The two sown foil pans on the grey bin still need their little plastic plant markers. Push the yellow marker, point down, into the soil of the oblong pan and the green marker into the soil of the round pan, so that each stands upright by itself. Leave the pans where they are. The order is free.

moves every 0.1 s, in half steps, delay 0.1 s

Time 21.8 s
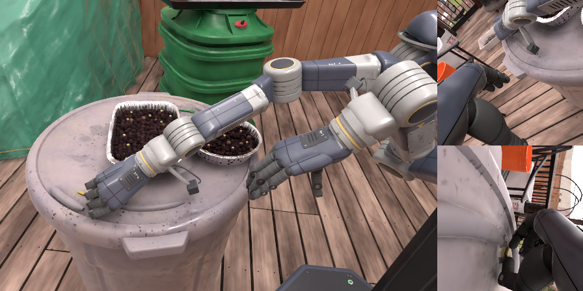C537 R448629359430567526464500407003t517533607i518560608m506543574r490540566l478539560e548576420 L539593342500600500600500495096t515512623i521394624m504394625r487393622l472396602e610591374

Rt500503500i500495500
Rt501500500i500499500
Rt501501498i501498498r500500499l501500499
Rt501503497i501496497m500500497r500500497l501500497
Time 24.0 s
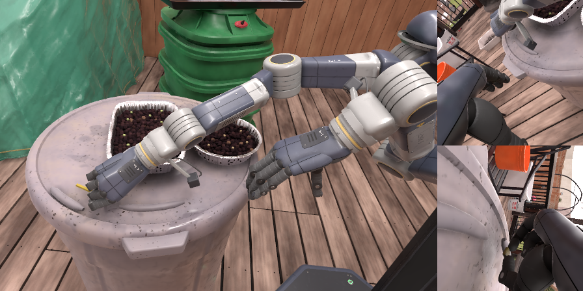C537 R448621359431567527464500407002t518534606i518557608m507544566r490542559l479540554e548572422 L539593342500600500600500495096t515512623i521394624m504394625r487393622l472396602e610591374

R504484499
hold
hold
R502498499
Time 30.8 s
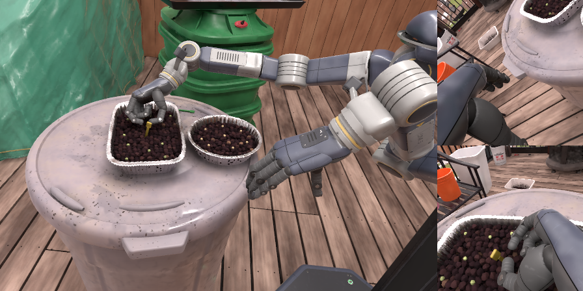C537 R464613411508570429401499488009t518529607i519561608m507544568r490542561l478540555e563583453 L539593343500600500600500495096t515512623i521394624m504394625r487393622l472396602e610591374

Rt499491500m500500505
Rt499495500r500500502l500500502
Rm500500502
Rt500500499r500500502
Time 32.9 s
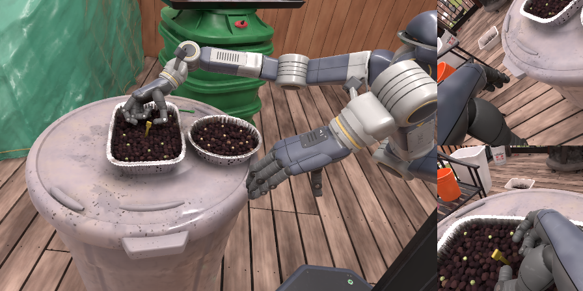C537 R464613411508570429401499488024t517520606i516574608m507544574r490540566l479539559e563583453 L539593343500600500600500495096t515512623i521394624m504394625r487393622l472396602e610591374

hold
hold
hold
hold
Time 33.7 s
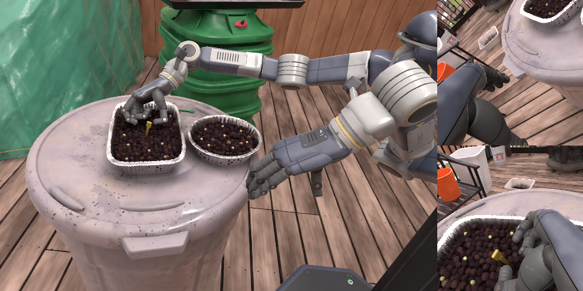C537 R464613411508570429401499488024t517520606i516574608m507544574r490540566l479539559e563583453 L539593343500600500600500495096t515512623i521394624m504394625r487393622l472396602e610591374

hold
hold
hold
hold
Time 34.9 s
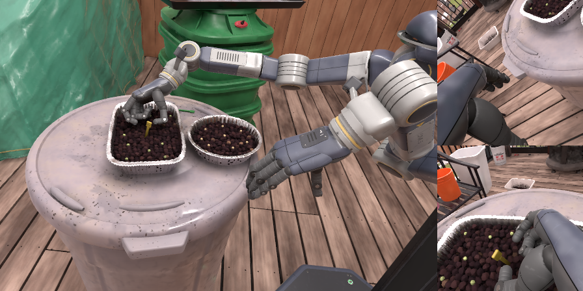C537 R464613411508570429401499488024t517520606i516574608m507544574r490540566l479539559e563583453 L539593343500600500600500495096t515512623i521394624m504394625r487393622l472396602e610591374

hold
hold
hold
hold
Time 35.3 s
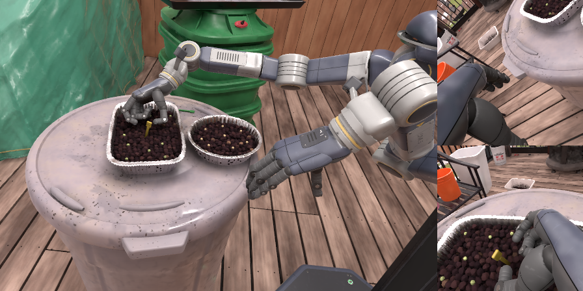C537 R464613411508570429401499488024t517520606i516574608m507544574r490540566l479539559e563583453 L539593343500600500600500495096t515512623i521394624m504394625r487393622l472396602e610591374

hold
hold
hold
hold
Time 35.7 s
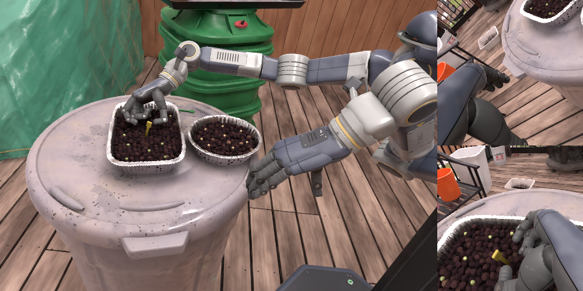C537 R464613411508570429401499488024t517520606i516574608m507544574r490540566l479539559e563583453 L539593343500600500600500495096t515512623i521394624m504394625r487393622l472396602e610591374

hold
hold
hold
hold
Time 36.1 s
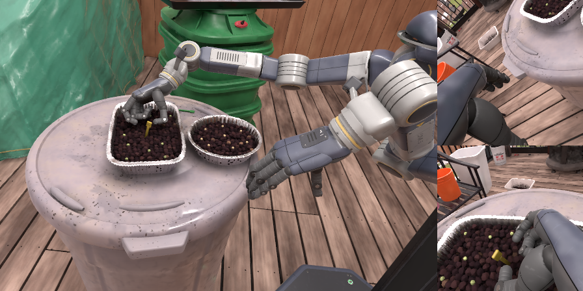C537 R464613411508570429401499488024t517520606i516574608m507544574r490540566l479539559e563583453 L539593343500600500600500495096t515512623i521394624m504394625r487393622l472396602e610591374

hold
hold
hold
hold
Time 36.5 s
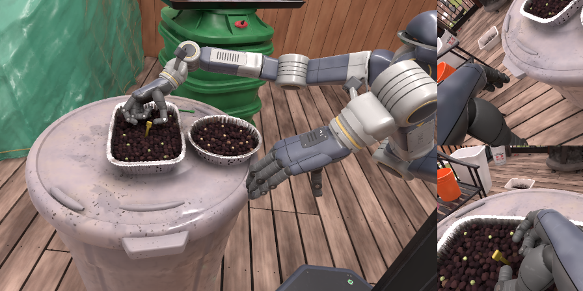C537 R464613411508570429401499488024t517520606i516574608m507544574r490540566l479539559e563583453 L539593343500600500600500495096t515512623i521394624m504394625r487393622l472396602e610591374

hold
hold
hold
hold
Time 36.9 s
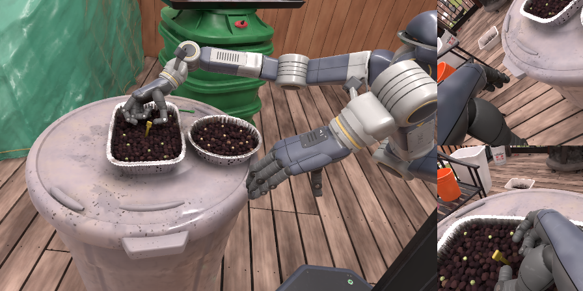C537 R464613411508570429401499488024t517520606i516574608m507544574r490540566l479539559e563583453 L539593343500600500600500495096t515512623i521394624m504394625r487393622l472396602e610591374

hold
hold
hold
hold
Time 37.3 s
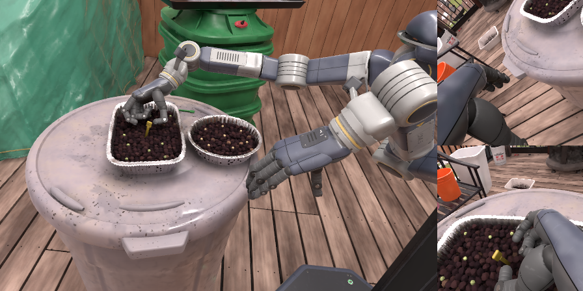C537 R464613411508570429401499488024t517520606i516574608m507544574r490540566l479539559e563583453 L539593343500600500600500495096t515512623i521394624m504394625r487393622l472396602e610591374

hold
hold
hold
hold
hold
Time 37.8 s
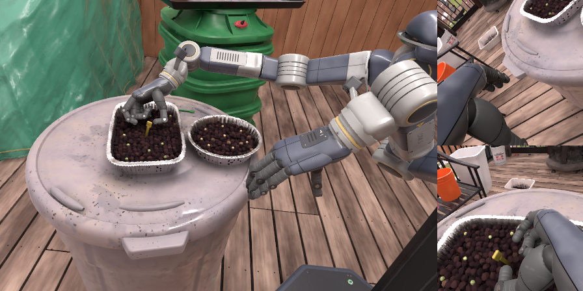C537 R464613411508570429401499488024t517520606i516574608m507544574r490540566l479539559e563583453 L539593343500600500600500495096t515512623i521394624m504394625r487393622l472396602e610591374

hold
hold
hold
hold
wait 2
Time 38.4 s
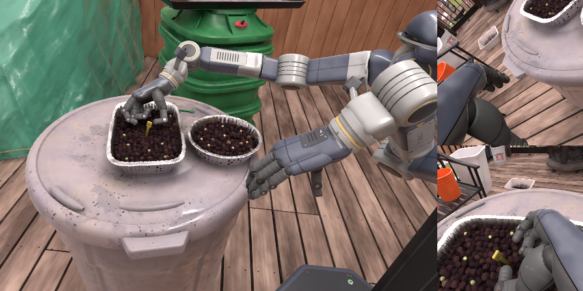C537 R464613411508570429401499488024t517520606i516574608m507544574r490540566l479539559e563583453 L539593343500600500600500495096t515512623i521394624m504394625r487393622l472396602e610591374

hold
hold
hold
hold
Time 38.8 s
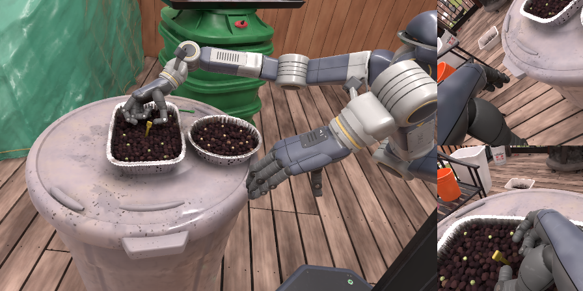C537 R464613411508570429401499488024t517520606i516574608m507544574r490540566l479539559e563583453 L539593343500600500600500495096t515512623i521394624m504394625r487393622l472396602e610591374

hold
hold
hold
hold
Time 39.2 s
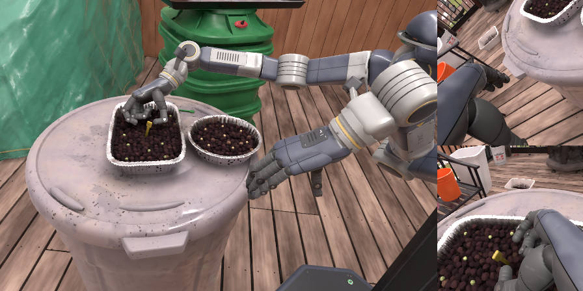C537 R464613411508570429401499488024t517520606i516574608m507544574r490540566l479539559e563583453 L539593343500600500600500495096t515512623i521394624m504394625r487393622l472396602e610591374

hold
hold
hold
hold
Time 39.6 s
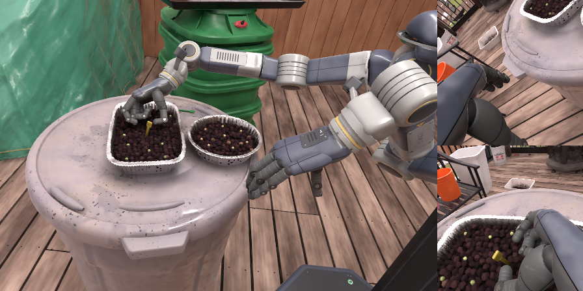C537 R464613411508570429401499488024t517520606i516574608m507544574r490540566l479539559e563583453 L539593343500600500600500495096t515512623i521394624m504394625r487393622l472396602e610591374

hold
hold
hold
hold
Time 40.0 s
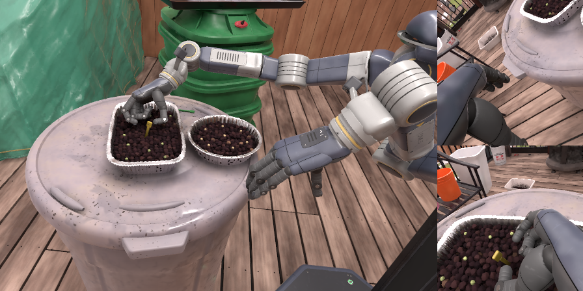C537 R464613411508570429401499488024t517520606i516574608m507544574r490540566l479539559e563583453 L539593343500600500600500495096t515512623i521394624m504394625r487393622l472396602e610591374

hold
hold
hold
hold
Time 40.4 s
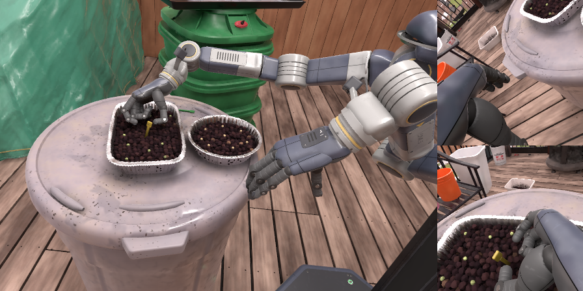C537 R464613411508570429401499488024t517520606i516574608m507544574r490540566l479539559e563583453 L539593343500600500600500495096t515512623i521394624m504394625r487393622l472396602e610591374

hold
hold
hold
hold
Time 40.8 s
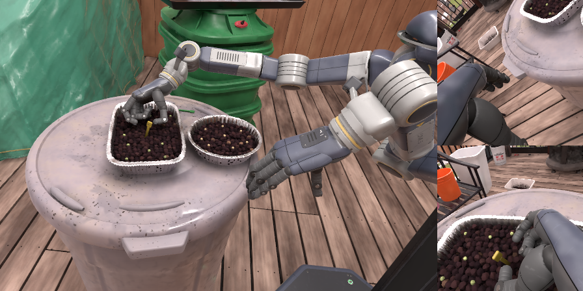C537 R464613411508570429401499488024t517520606i516574608m507544574r490540566l479539559e563583453 L539593343500600500600500495096t515512623i521394624m504394625r487393622l472396602e610591374

hold
hold
hold
hold
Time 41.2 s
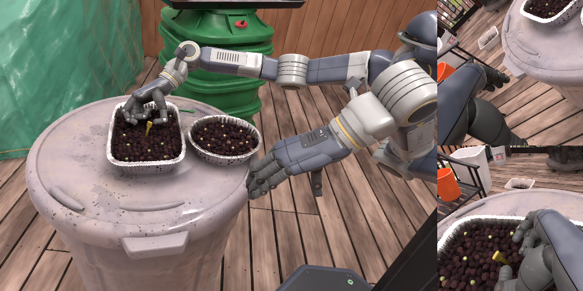C537 R464613411508570429401499488024t517520606i516574608m507544574r490540566l479539559e563583453 L539593343500600500600500495096t515512623i521394624m504394625r487393622l472396602e610591374

hold
hold
hold
hold
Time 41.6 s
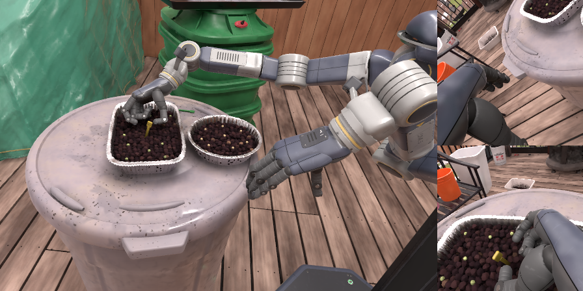C537 R464613411508570429401499488024t517520606i516574608m507544574r490540566l479539559e563583453 L539593343500600500600500495096t515512623i521394624m504394625r487393622l472396602e610591374

hold
hold
hold
hold
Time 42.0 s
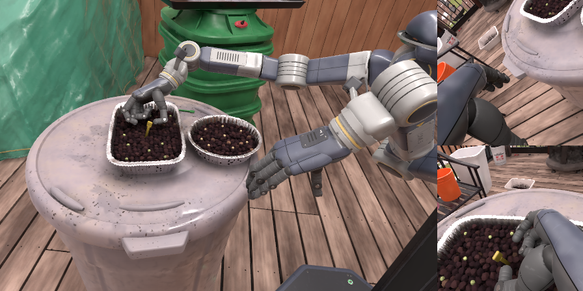C537 R464613411508570429401499488024t517520606i516574608m507544574r490540566l479539559e563583453 L539593343500600500600500495096t515512623i521394624m504394625r487393622l472396602e610591374

hold
hold
hold
hold
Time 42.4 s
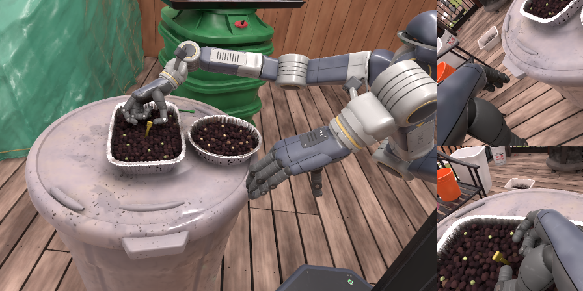C537 R464613411508570429401499488024t517520606i516574608m507544574r490540566l479539559e563583453 L539593343500600500600500495096t515512623i521394624m504394625r487393622l472396602e610591374

hold
hold
hold
hold
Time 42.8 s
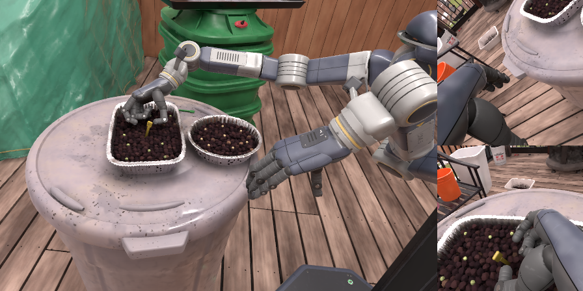C537 R464613411508570429401499488024t517520606i516574608m507544574r490540566l479539559e563583453 L539593343500600500600500495096t515512623i521394624m504394625r487393622l472396602e610591374

hold
hold
hold
hold
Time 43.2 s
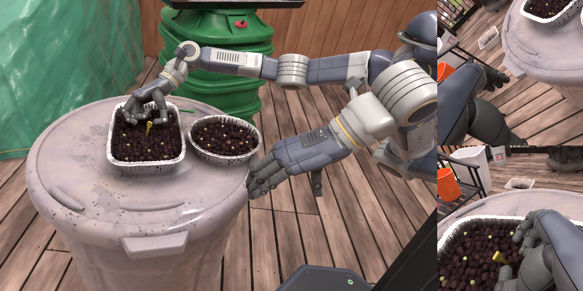C537 R464613411508570429401499488024t517520606i516574608m507544574r490540566l479539559e563583453 L539593343500600500600500495096t515512623i521394624m504394625r487393622l472396602e610591374

hold
hold
hold
hold
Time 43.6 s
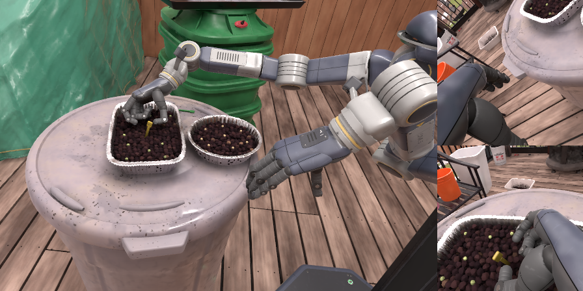C537 R464613411508570429401499488024t517520606i516574608m507544574r490540566l479539559e563583453 L539593343500600500600500495096t515512623i521394624m504394625r487393622l472396602e610591374

hold
hold
hold
hold
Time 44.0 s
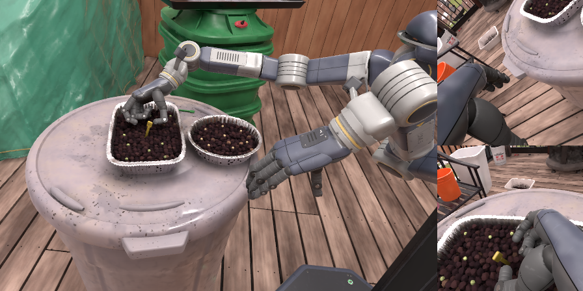C537 R464613411508570429401499488024t517520606i516574608m507544574r490540566l479539559e563583453 L539593343500600500600500495096t515512623i521394624m504394625r487393622l472396602e610591374

hold
hold
hold
hold
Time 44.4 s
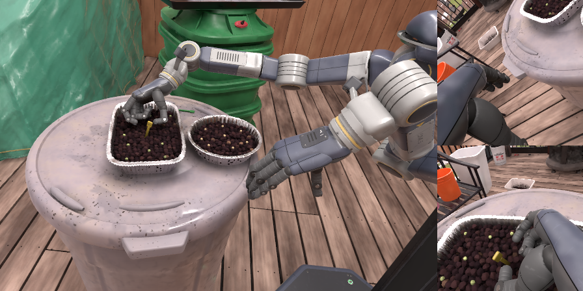C537 R464613411508570429401499488024t517520606i516574608m507544574r490540566l479539559e563583453 L539593343500600500600500495096t515512623i521394624m504394625r487393622l472396602e610591374

hold
hold
hold
hold
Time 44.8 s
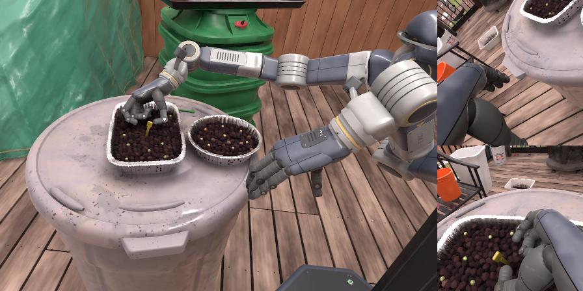C537 R464613411508570429401499488024t517520606i516574608m507544574r490540566l479539559e563583453 L539593343500600500600500495096t515512623i521394624m504394625r487393622l472396602e610591374

hold
hold
hold
hold
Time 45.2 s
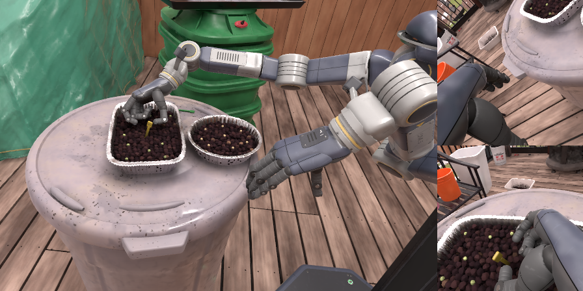C537 R464613411508570429401499488024t517520606i516574608m507544574r490540566l479539559e563583453 L539593343500600500600500495096t515512623i521394624m504394625r487393622l472396602e610591374

hold
hold
hold
hold
hold
